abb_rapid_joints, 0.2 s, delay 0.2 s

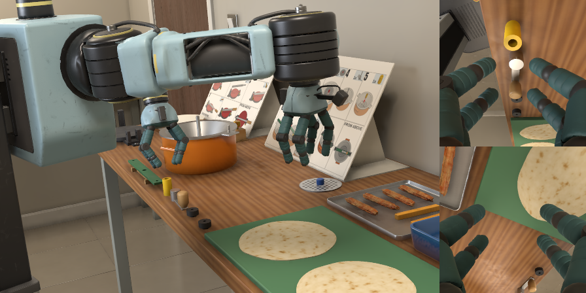R joints 96 59 -97 109 -88 86 41, 454 -239 153, 0 0 -100, -99 -16 0, 53, tips 19 -35 131, 19 35 131, -19 35 131, -19 -36 131. L joints 99 57 -115 121 -81 61 39, 376 145 90, -10 -28 -96, 94 -33 0, 32, tips 19 24 131, 19 -24 131, -19 -24 131, -19 24 131. Torso joints 770. Base. Camera -392 -1075 490, 59 77 -25, 78 -62 -8
T_ROB_R: MoveAbsJ [95.8,58.5,-97.5,109.3,-88.0,86.5,41.2], vmax, fine, tool0;
T_ROB_R: g_MoveTo 52.9;
T_ROB_R: Set_thumb [18.6,-34.6,131.2];
T_ROB_R: Set_index [18.6,34.6,130.8];
T_ROB_R: Set_middle [-18.6,34.8,130.9];
T_ROB_R: Set_ring [-18.6,-35.5,131.3];
T_ROB_L: MoveAbsJ [99.3,57.2,-115.0,121.1,-80.8,61.4,38.5], vmax, fine, tool0;
T_ROB_L: g_MoveTo 31.8;
T_ROB_L: Set_thumb [18.5,23.7,130.8];
T_ROB_L: Set_index [18.6,-24.3,131.1];
T_ROB_L: Set_middle [-18.6,-23.7,131.0];
T_ROB_L: Set_ring [-18.6,24.0,131.0];
Set_torso [769.7];
Set_base [0.0,0.0,0.0];

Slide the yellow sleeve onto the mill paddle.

T_ROB_R: g_MoveTo 53.4;
T_ROB_R: Set_thumb [18.6,-34.8,131.2];
T_ROB_R: Set_index [18.6,34.9,130.8];
T_ROB_R: Set_middle [-18.6,34.8,130.8];
T_ROB_R: Set_ring [-18.6,-35.6,131.3];
T_ROB_L: MoveAbsJ [93.7,55.3,-117.1,118.0,-85.1,56.1,37.5], vmax, fine, tool0;
T_ROB_L: Set_index [18.6,-24.4,131.0];
T_ROB_L: Set_middle [-18.6,-23.8,131.0];
T_ROB_L: Set_ring [-18.6,24.1,131.0];
